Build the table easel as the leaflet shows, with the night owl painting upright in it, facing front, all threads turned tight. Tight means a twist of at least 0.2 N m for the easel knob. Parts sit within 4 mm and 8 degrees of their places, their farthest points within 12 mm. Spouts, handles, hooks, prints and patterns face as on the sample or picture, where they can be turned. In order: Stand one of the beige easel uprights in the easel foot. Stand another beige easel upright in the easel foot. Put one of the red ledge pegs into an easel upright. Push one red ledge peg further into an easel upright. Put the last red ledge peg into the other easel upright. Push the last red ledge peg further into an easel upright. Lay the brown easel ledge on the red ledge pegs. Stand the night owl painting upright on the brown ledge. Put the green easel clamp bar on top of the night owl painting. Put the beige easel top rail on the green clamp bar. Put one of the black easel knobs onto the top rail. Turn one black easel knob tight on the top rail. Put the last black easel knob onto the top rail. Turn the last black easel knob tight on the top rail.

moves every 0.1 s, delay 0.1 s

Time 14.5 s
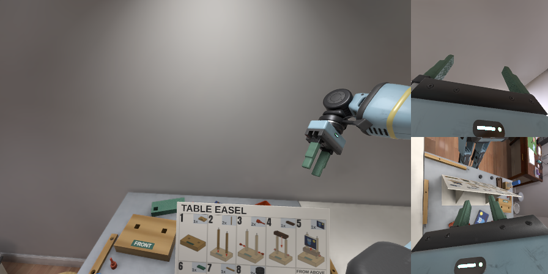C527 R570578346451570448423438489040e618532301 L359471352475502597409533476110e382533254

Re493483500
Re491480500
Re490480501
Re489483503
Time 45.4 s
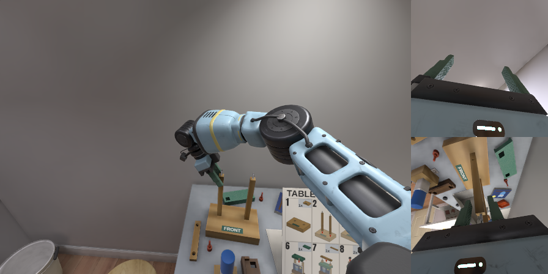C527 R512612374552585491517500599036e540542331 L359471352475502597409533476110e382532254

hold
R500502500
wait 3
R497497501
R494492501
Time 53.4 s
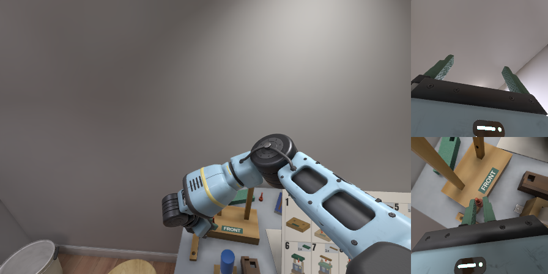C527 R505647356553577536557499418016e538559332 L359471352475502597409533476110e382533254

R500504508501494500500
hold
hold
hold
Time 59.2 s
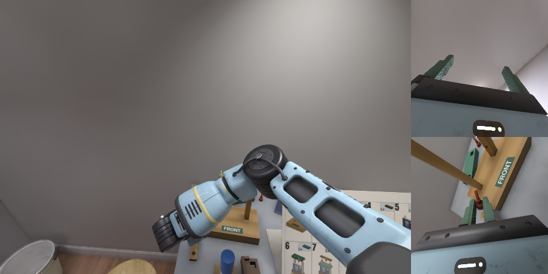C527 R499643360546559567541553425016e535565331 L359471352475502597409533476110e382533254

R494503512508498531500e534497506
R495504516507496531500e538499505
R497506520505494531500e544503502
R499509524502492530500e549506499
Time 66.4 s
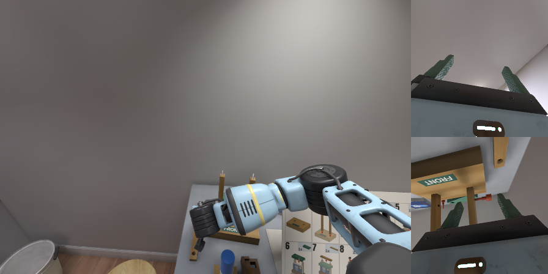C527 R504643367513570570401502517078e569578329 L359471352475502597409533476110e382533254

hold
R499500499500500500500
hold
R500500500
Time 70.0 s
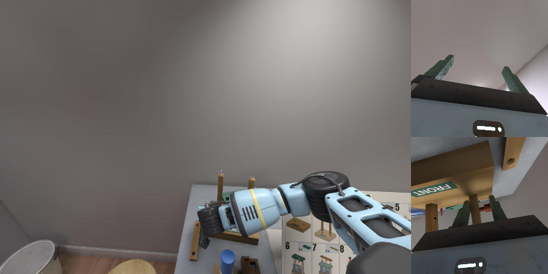C527 R507651373512569571401500516042e572581328 L359471352475502597409533476110e382533254

hold
hold
hold
hold
hold
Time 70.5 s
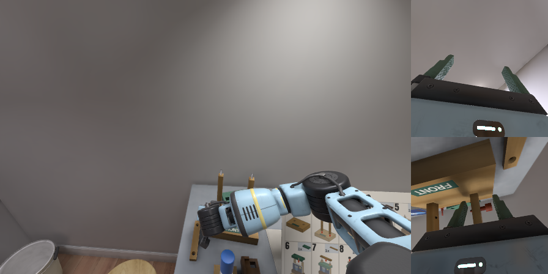C527 R508651373512569571402500517057e572581328 L359471352475502597409533476110e382533254

hold
R499497496
R498491491e500494502
R496480483e500490503
R493469477500499498482e500488504
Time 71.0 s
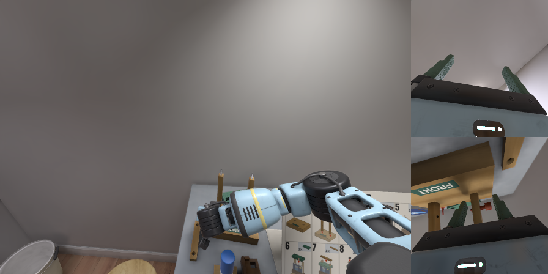C527 R507649371512569571402500517057e572580328 L359471352475502597409533476110e382533254

R490457476498497495500e497482506
R488447480496494493500e493474508
R488439488494491490500e493466508
R490437494492487487500e494462507
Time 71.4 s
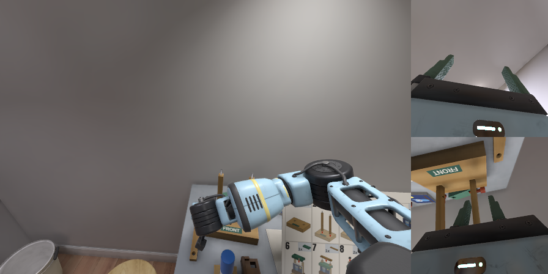C527 R503631362513570570401505513039e571572331 L359471352475502597409533476110e382533254

R492434500491484485500e498459505
R495435504490481485500e502459502
R497439507490477486500e506460499
R498444508489475486500e508464497
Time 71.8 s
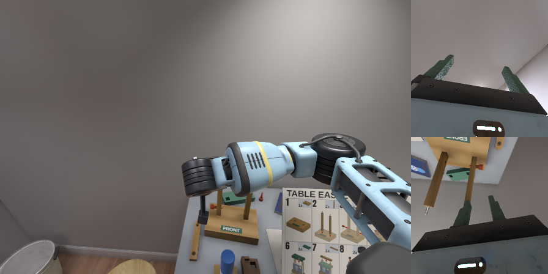C527 R500604361512576563404526488039e570555333 L359471352475502597409533476110e382533254

R499454508489473486500e508472496
R500464507489471487500e508478495
R501478504489472488500
R502486502491473489500
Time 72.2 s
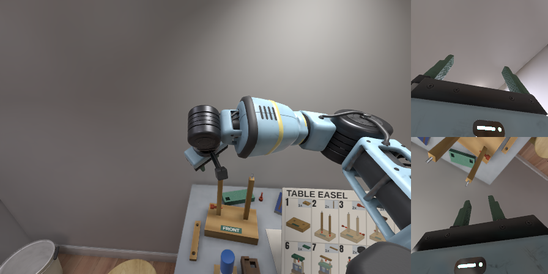C527 R499584365505584553424538447039e574543331 L359471352475502597409533476110e382533255

R502494501493479491500
R501498501495486495500
R500500500498493498500
R501501500500498499500
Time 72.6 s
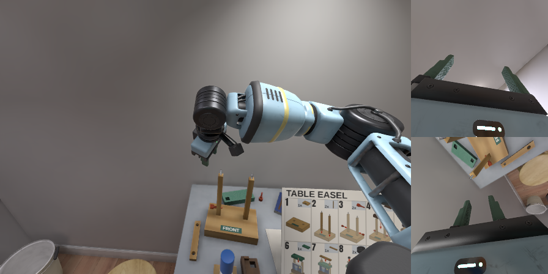C527 R500580365501590544449538423039e576541331 L359472352475502597409533476110e382533255

hold
R500500500500500500500
hold
B500498500
B500494500
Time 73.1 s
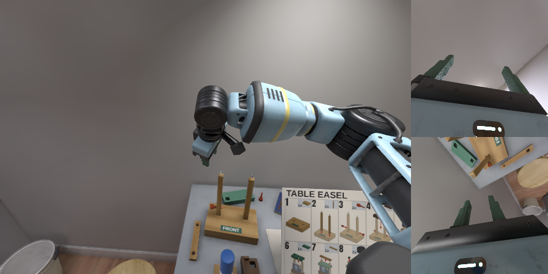C527 R500580365500590544451539422039e576541331 L359471352475502597409533476110e382533255

B501489500
B501485500
B502481500
B502477500
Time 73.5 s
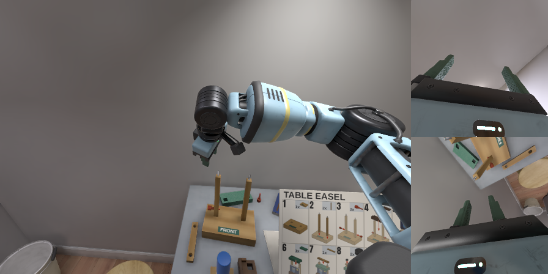C527 R500580365500590544451539422039e576541331 L359471352475502597409533476110e382533255

B502474500
B502471500
B502468500
B502466500
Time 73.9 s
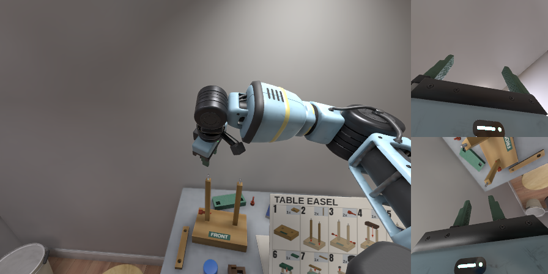C527 R500580365500590544451539422039e576541331 L359471352475502597409533476110e382533255

B503464501
B503463501
B503462500
B503462500
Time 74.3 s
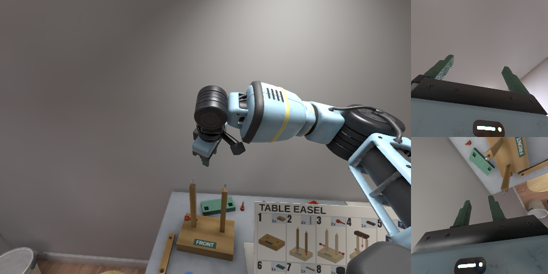C527 R500580365500590544451539422039e576541331 L359471352475502597409533476110e382533255

B503462500
B502463500
B502464500
B502466500
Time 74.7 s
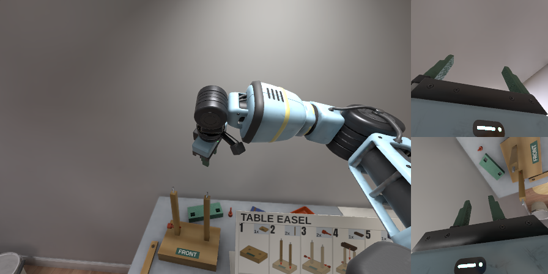C527 R500580365500590544451539422039e576541330 L359471352475502597409533476110e382533254

B503468500
B503470500
B502473500
B501477500
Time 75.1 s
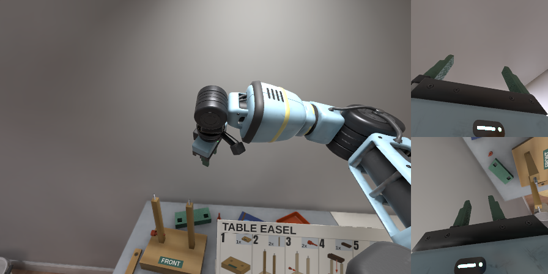C527 R500580365500590544451539422039e576541330 L359471352475502597409533476110e382533254

B501481500
B501485500
B501488500
B501493500
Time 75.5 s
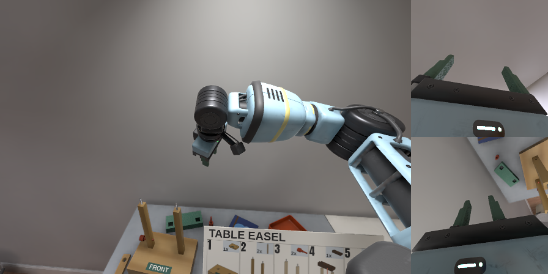C527 R500580365500590544451539422039e576541331 L359471352475502597409533476110e382533255

hold
hold
hold
hold
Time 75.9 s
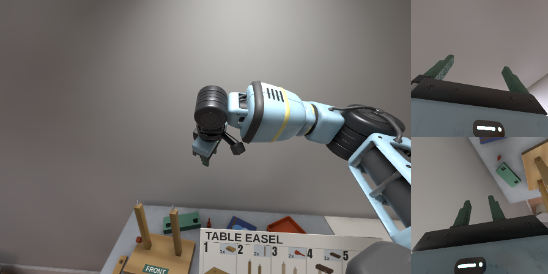C527 R500580365500590544451539422039e576541330 L359471352475502597409533476110e382533254

hold
hold
hold
hold
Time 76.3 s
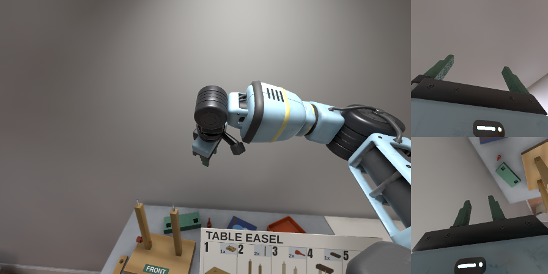C527 R500580365500590544451539422039e576541330 L359471352475502597409533476110e382533254

R499508500499497497500
R499519500498492494500
R499535500496486490500
R499547500494482486500
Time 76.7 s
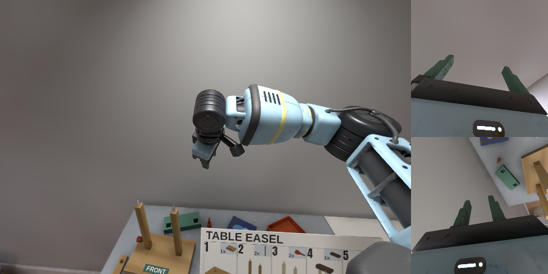C527 R500584365502590543457540419039e575542331 L359471352475502597409533476110e382533255

R498555500493478484500
R497558499492476484500e483517504
R497559499491476484500
R497557499491476484500
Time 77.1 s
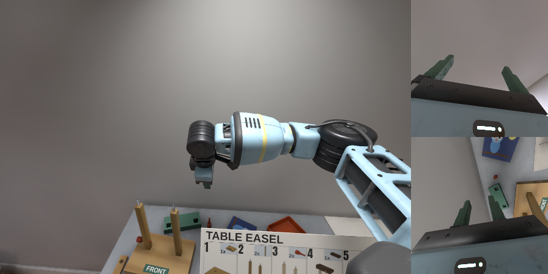C527 R499607365510593535494536407039e570550333 L359472352475502597409533476110e382533255

R498559499490476485500
R497558500489476486500
R497555500489476487500e475522500
R498551499489478489500e475521498
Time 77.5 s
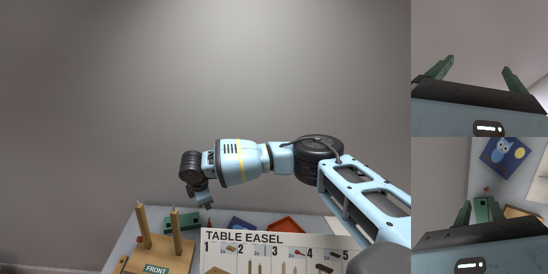C527 R498632365521594526534518408039e560560334 L359472353475502597409533476110e382533255

R499538500492484492500e481517498
R499524500495489495500
R499512499497494498500
R499503500
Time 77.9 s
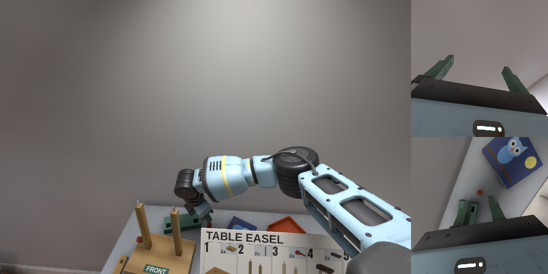C527 R498649365528594520557501418039e551568333 L359471352475502597409533476110e382533255

hold
hold
hold
hold
R502505501
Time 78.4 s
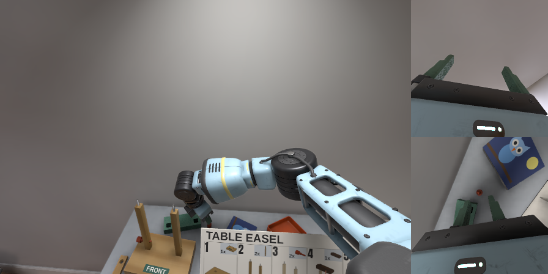C527 R497650365527594520559500419039e551568333 L359471352475502597409533476110e382533254

R503511502
R504517502
R504520503
R505519504
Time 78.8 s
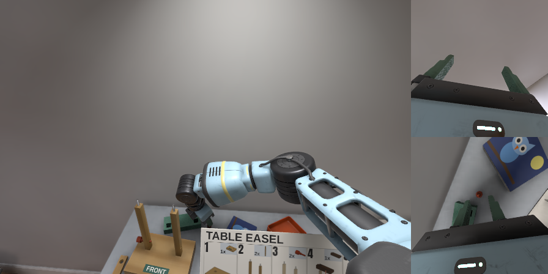C527 R499655365527594520559500419039e551570332 L359471352475502597409533476110e382533254

R504516504
R504514503
R504513503
R503511502
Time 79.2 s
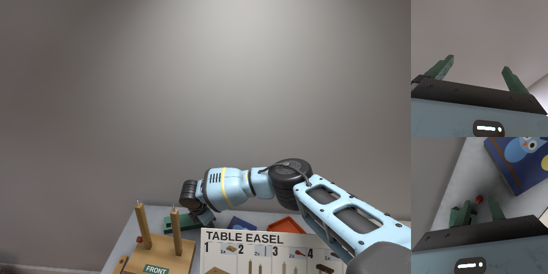C527 R500662367527594520559500419039e550575331 L359471352475502597409533476110e382533254

R503508502
R501504501
hold
hold
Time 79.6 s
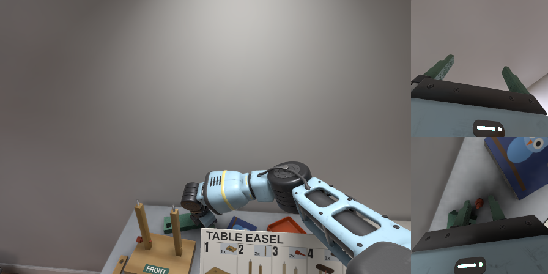C527 R501665368527594520559500419039e550577331 L359471352475502597409533476110e382533254

R500500500500501499500
hold
R500500500500500500500
hold
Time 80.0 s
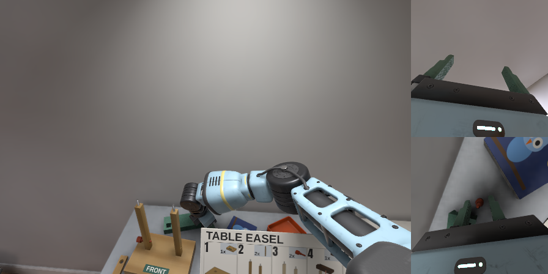C527 R501665368528594520558500419039e549577331 L359471352475502597409533476110e382533254

R500500500500500500460
hold
hold
hold
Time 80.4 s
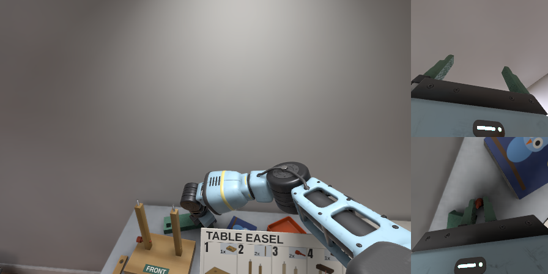C527 R501665368528594520558500419017e549577331 L359471352475502597409533476110e382533254

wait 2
R500495500
R500488500
R498475499500498500500
R495462498500495501500e508476506
